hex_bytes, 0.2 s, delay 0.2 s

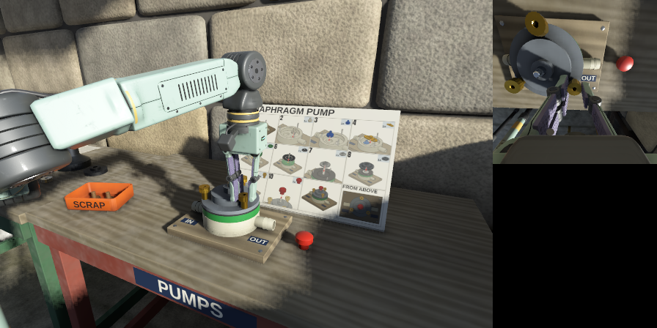R -7 251 549, 0 100 0, 91 0 -42, 22. Base. Camera 372, 0 33 95, 100 1 0

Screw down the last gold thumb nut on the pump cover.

8008008008008008008BF800800800
